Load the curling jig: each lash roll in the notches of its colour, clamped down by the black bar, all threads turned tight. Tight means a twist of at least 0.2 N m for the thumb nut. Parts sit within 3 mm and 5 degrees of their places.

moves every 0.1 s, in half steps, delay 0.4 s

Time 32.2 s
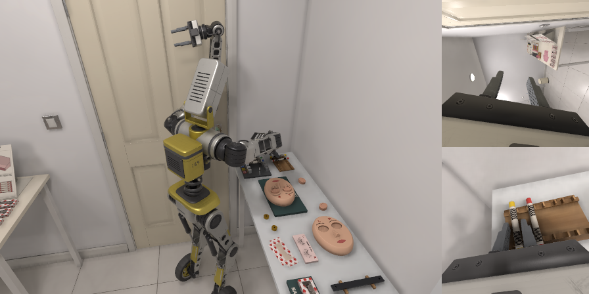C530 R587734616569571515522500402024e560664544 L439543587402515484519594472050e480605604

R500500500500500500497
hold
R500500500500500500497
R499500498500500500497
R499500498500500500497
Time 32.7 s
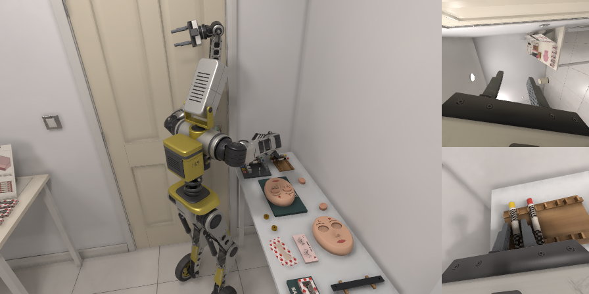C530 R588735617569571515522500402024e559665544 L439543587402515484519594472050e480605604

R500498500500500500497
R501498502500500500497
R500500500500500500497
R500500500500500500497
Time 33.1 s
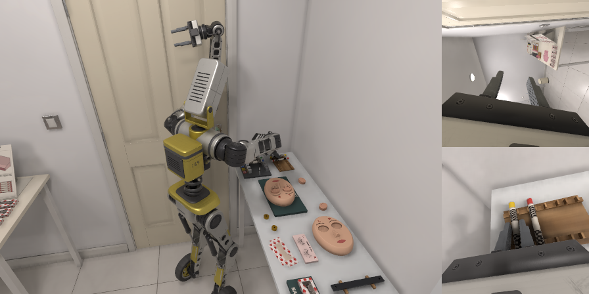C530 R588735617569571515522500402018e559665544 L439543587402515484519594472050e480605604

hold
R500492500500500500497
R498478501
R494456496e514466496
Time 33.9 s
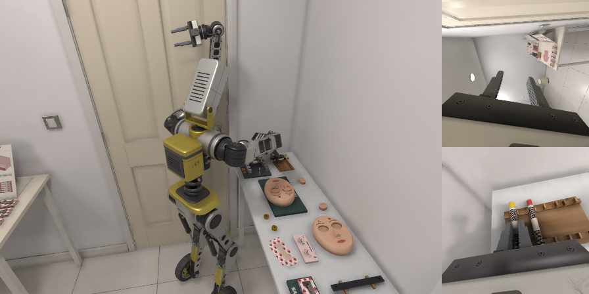C530 R588733617569571515522500402013e560664543 L439543587402515484519594472050e480605604

R420472439
R418486438500504500500
R417494436498506501500e497496503
R418502440498506501500e491500510
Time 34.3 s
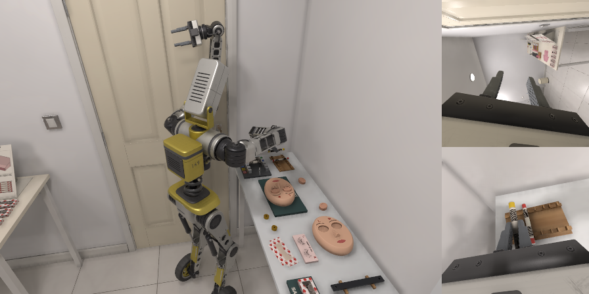C530 R579718610569571515521500402013e566652539 L439543587402514484519594472050e480605604

R423510445
R438522453500504500500
R454530466
R471534480
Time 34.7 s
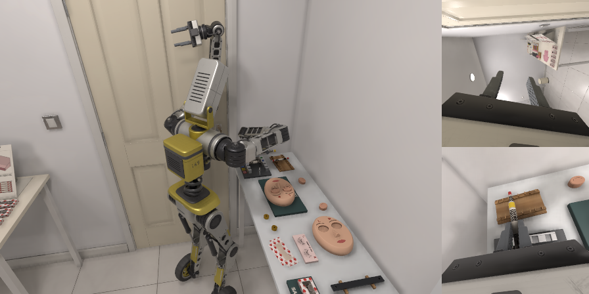C530 R564715599570571513518500402013e567651538 L439543587402515484519594472050e480605604

R488530492498502501500
R497520499
R500510500
hold
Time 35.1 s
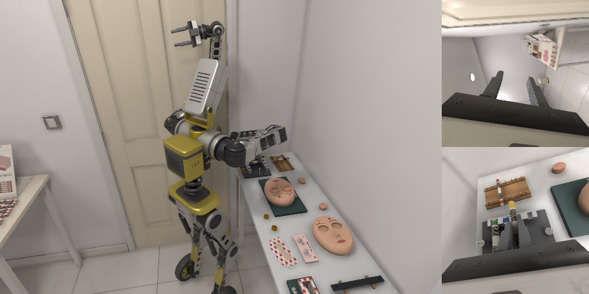C530 R550719589570570511516500401013e564654541 L439543587402515484519594472050e480605604

hold
hold
hold
R500510500
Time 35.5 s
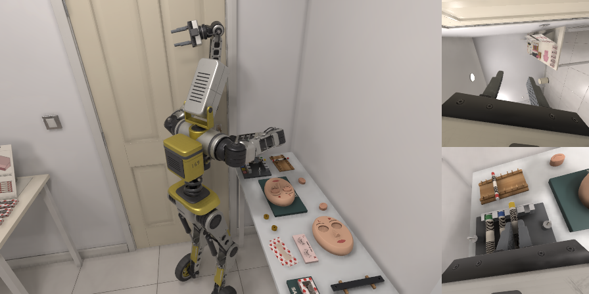C530 R549724588570571510515500401013e563657542 L439543587402515484519594472050e480605604

R500522500
R500528500
R500528500
R500524500
R499520498
R500512500
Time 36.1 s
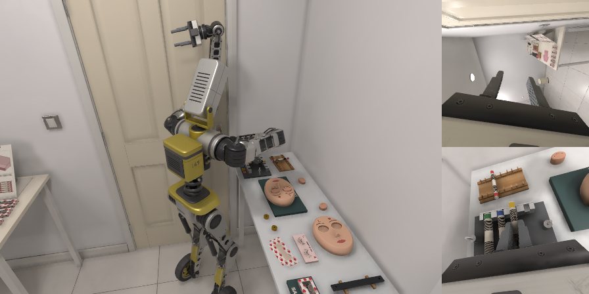C530 R549727588570571510515500401013e563660542 L439543587402515484519594472050e480605604

R498504501502498499500
hold
R500502500
R500502500498500501510
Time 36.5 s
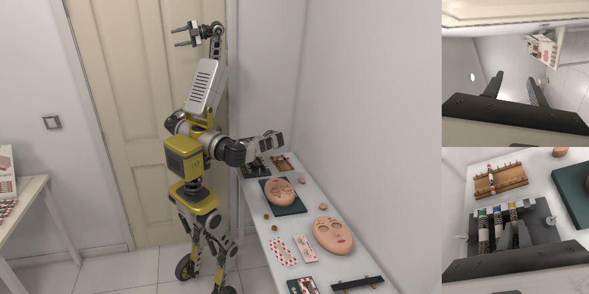C530 R549731588570571510515500401013e562662542 L439543587402515484519594472050e480605604

R500502500498500501508
hold
hold
R500498500
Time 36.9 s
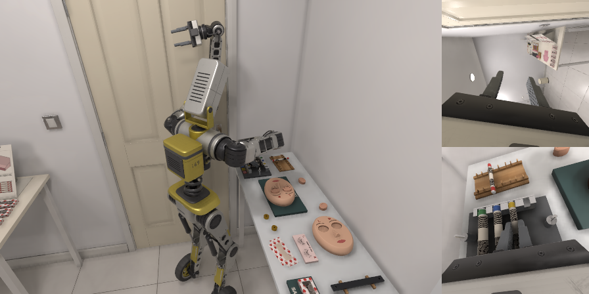C530 R549731588570570511515500401013e562662542 L439543587402515484519594472050e480605604

R500484500
R500468500
R505446502
R517432508
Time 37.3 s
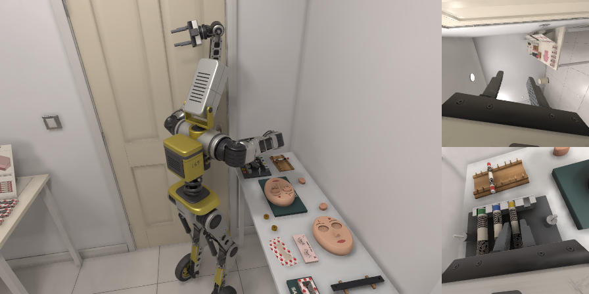C530 R549732588570571511515500401021e562662542 L439543587402515484519594472050e480605604

R546444523500498500500
R574468539501496502500e522464477
R591490547501494502500e524472474
R594502548500494500500
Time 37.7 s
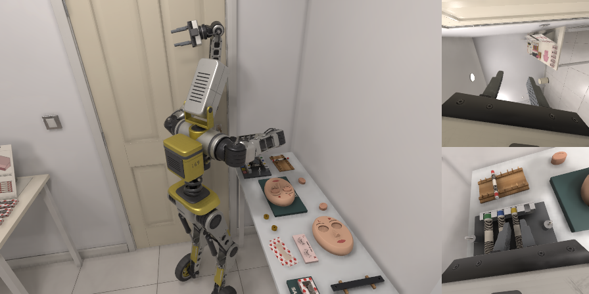C530 R549723588570571511515500401021e563659541 L439543587402515484519594472050e480605604

R586514545500494500500
R575520541501494502500
R558530531
R543534522500496500500
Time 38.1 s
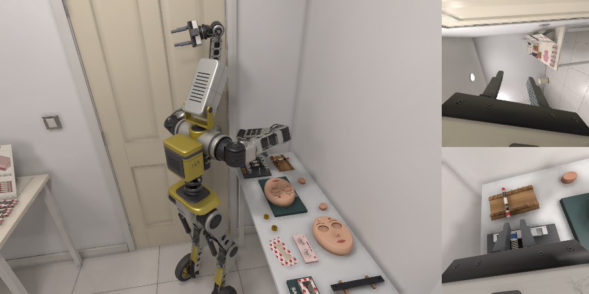C530 R568718597569571513519500402021e569651536 L439543587402514484519594472050e480605604

R523532512
R511526504
R503516501
hold
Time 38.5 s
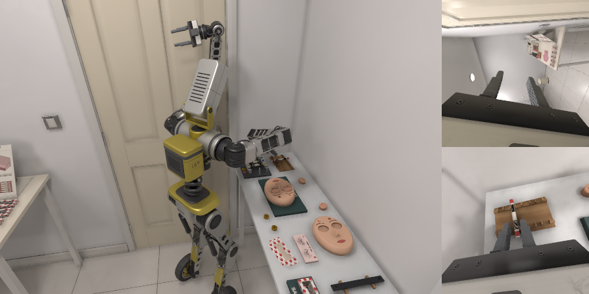C530 R580722604568572515521500402021e569653535 L439543587402515484519594472050e480605604

hold
R498500501
hold
hold
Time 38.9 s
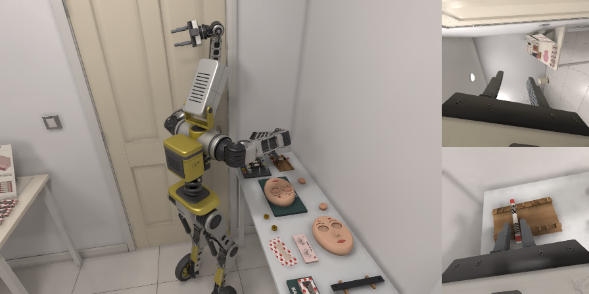C530 R582727605568572516522500403021e569656535 L439543587402515484519594472050e480605604

hold
R508510503
R518520507500502500500
R526528508
R527528507
R527528506
R522522505
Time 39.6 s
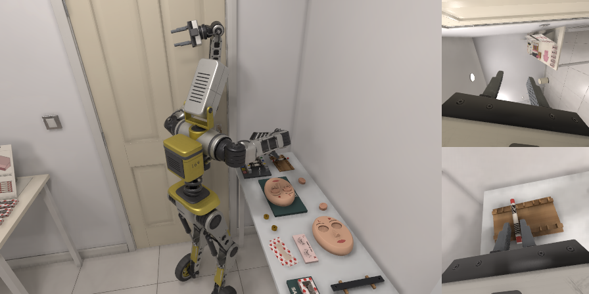C530 R584729606568572515522500402021e568658536 L439543587402515484519594472050e480605604

R512512503
hold
R500500500
hold
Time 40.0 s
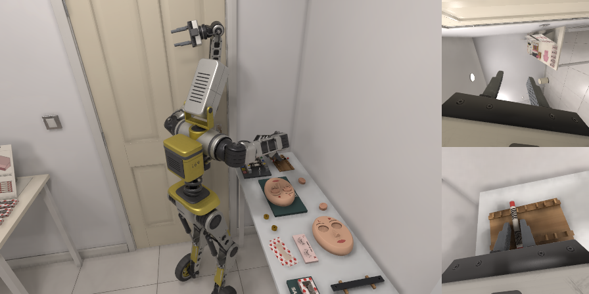C530 R590734607568572515521500402021e567662537 L439543587402515484519594472050e480605604

R500500500500500500497
hold
R500500500500500500497
hold
R500500500500500500497
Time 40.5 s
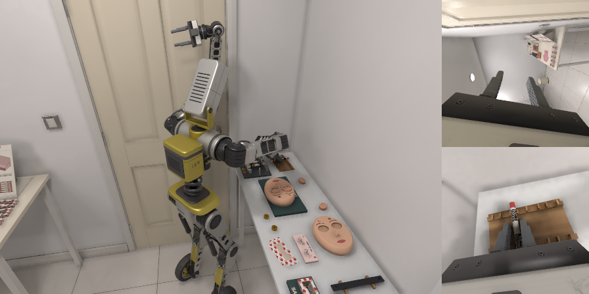C530 R590735607568572515522500402021e567662537 L439543587402515484519594472050e480605604

hold
R500500500500500500497
hold
R500498500
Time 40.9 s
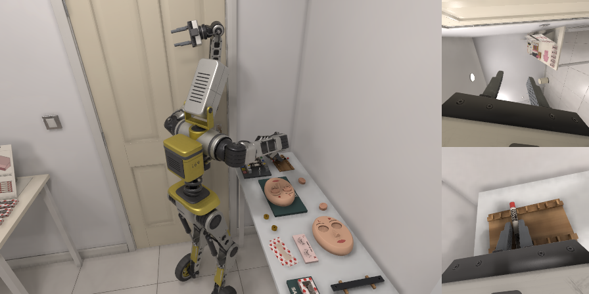C530 R590735607568572515522500402012e567662537 L439543587402515484519594472050e480605604

R500484500
R499466498
R490444493
R477430484e515450489
R456434469500502500500
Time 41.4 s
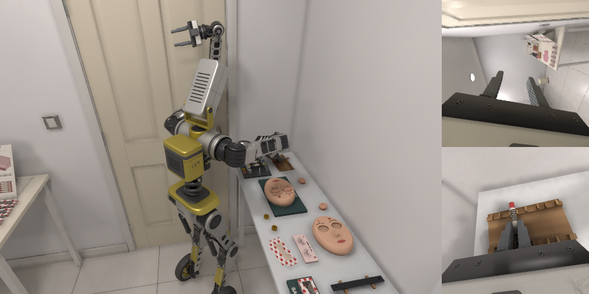C530 R590734607568572515522500402011e567661536 L439543587402515484519594472050e480605604

R435450452500504500500
R420468444500506500500
R417478441500506500500
R415488442498506501500
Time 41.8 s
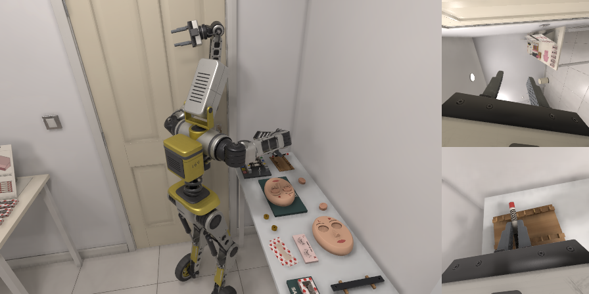C530 R587724606568572515522500402011e570655534 L439543587402514484519594472050e480605604

R415496442e495500513
R418506445500504500500e487506519
R427514449500504500500
R443526462498504501500
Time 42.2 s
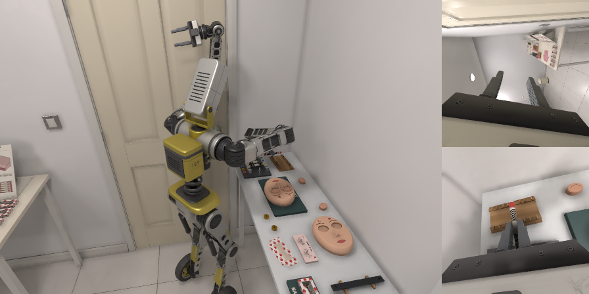C530 R570715593568572513518501402011e572650532 L439543587402515484519594472050e481605605

R462534473
R481532487500502500500
R494526496
R500516500
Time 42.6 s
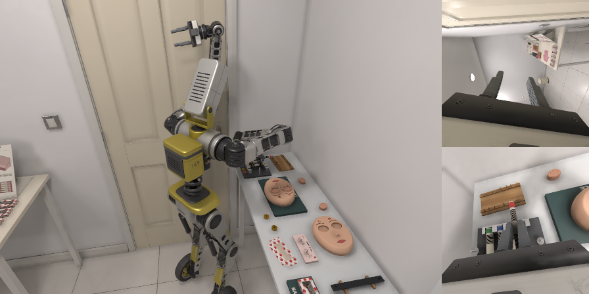C530 R555716583569572512516501401011e570651534 L439543587402515484519594472050e480605604

hold
hold
hold
hold
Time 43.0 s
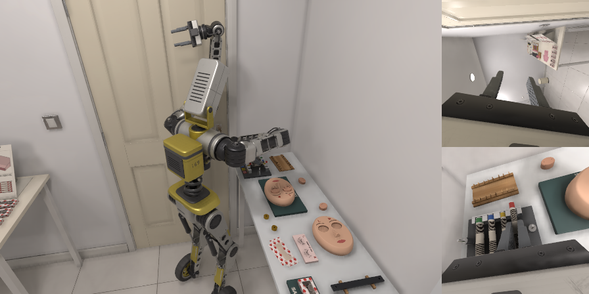C530 R550722580569572511515500401011e568656537 L439543587402515484519594472050e480605604

R500510500
R498520501
R498528501
R498528501
R499526498
R500520500
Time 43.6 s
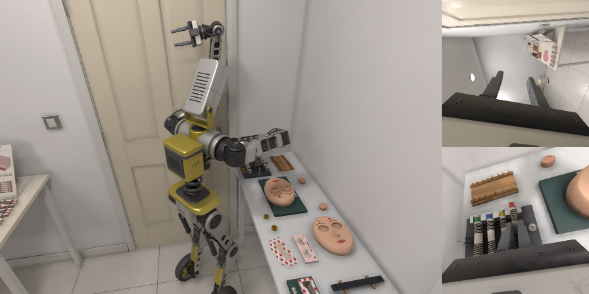C530 R550724580569572510515500401011e568657537 L439543587402515484519594472050e480605604

R500512500
hold
hold
R500502500500500500508
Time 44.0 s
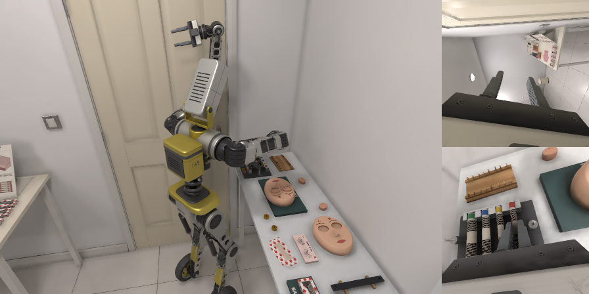C530 R550730579569572510515500401011e566661537 L439543587402515484519594472050e480605604

hold
hold
hold
R500494500
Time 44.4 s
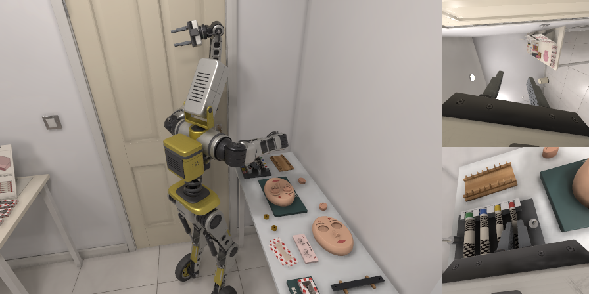C530 R550731580569572511515500401011e566661538 L439543587402515484519594472050e480605604

R500484500
R500468500500500500515
R500452500
R500440500e509458496
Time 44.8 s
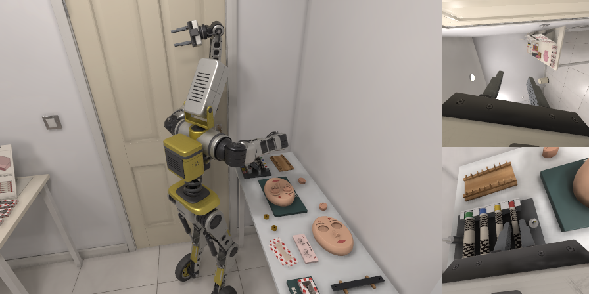C530 R550731580569572511515500401019e566661538 L439543587402515484519594472050e480605604

R500438500e503440503
R500446500e496438506
R500460500e495450504
R500476500e498472501
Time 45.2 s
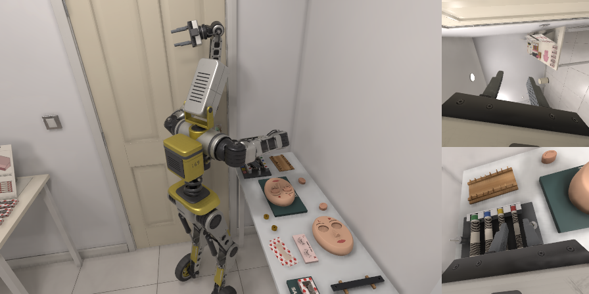C530 R550725580569572511515501401034e567658537 L439543587402515484519594472050e480605604

Re500486500
hold
hold
hold
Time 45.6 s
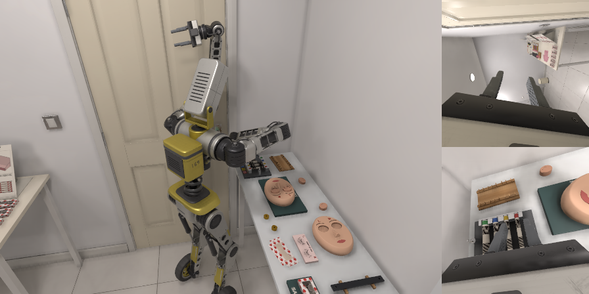C530 R550714580569572511515501401034e567646537 L439543587402515484519594472050e480605604

B500500497
R500500500 B500500488
B500500474
R502500499 B500500461
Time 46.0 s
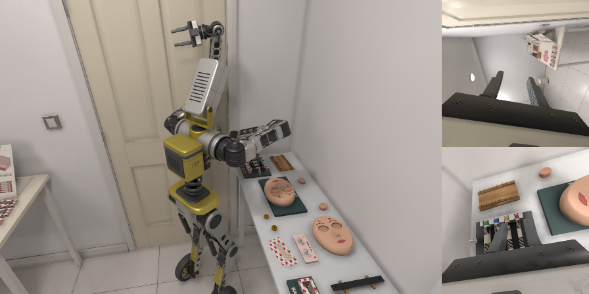C530 R549712580569572511515501401034e567644538 L439543587402515484519594472050e481605605

B500500449
R501500497 L502500499 B500500439
R501500497 B500500432
L502500499 B500500427
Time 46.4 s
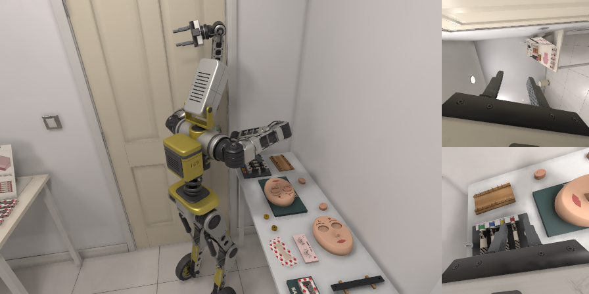C530 R552712575569572507510500400034e568645534 L442543588402515489517594471050e484605604

B500500424
B500500423
B500500426
B500500431
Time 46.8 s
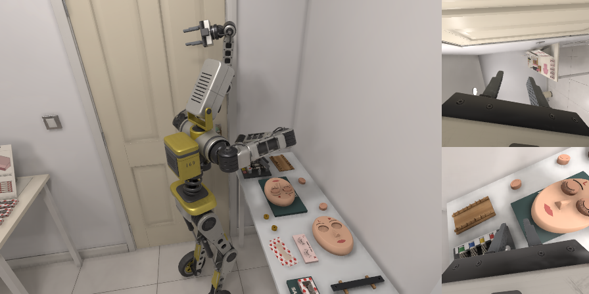C530 R562712554569572492488500401034e568644509 L457543590402515510511594468050e502605597

B500500438
B500500448
B500500460
B500500472
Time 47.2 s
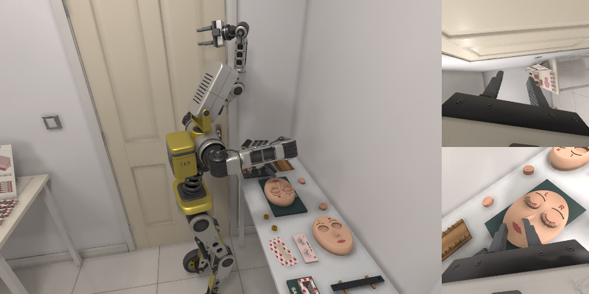C530 R566712534566572479469501405034e564644491 L471543590405514529504594467050e514605589

R499500503 B500500485
L498500501
hold
R501500502
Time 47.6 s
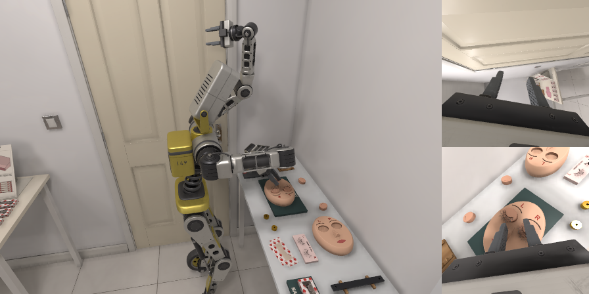C530 R567712519563572470456501410034e558644475 L480543588411514543499594466050e524605580

hold
R500500500 L500500500
hold
hold
